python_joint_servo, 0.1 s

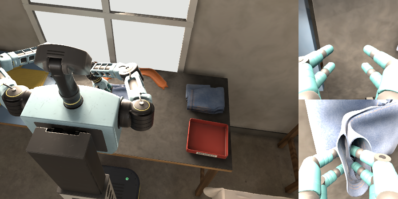R joints 75 -12 -114 55 -96 81 -18, 446 26 828, -1 -30 -95, 0 -95 30, 2, tips 19 -12 128, 19 6 128, -19 13 131, -19 -8 127. L joints 80 58 -101 94 -93 68 -54, 482 286 892, 0 -9 -100, 0 -100 9, 51, tips 18 34 131, 19 -33 131, -19 -34 131, -19 34 131. Torso joints 761. Base. Camera -411 -304 2048, 57 5 -82, 12 -99 2
right.servo_j([1.314, -0.201, -1.995, 0.957, -1.675, 1.411, -0.323])
right.gripper.move(0.002)
right.move_thumb(0.019, -0.012, 0.128)
right.move_index(0.019, 0.006, 0.128)
right.move_middle(-0.019, 0.013, 0.131)
right.move_ring(-0.019, -0.008, 0.127)
left.servo_j([1.394, 1.021, -1.756, 1.641, -1.621, 1.187, -0.949])
left.gripper.move(0.051)
left.move_thumb(0.018, 0.034, 0.131)
left.move_index(0.019, -0.033, 0.131)
left.move_middle(-0.019, -0.034, 0.131)
left.move_ring(-0.019, 0.034, 0.131)
torso.move(0.761)
base.move(0.000, 0.000, 0.000)

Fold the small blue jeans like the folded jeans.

right.servo_j([1.310, -0.190, -1.979, 0.970, -1.678, 1.371, -0.320])
right.gripper.move(0.030)
right.move_thumb(0.019, -0.025, 0.131)
right.move_index(0.019, 0.025, 0.131)
right.move_middle(-0.019, 0.025, 0.131)
right.move_ring(-0.019, -0.025, 0.131)
left.gripper.move(0.052)
left.move_index(0.019, -0.034, 0.131)
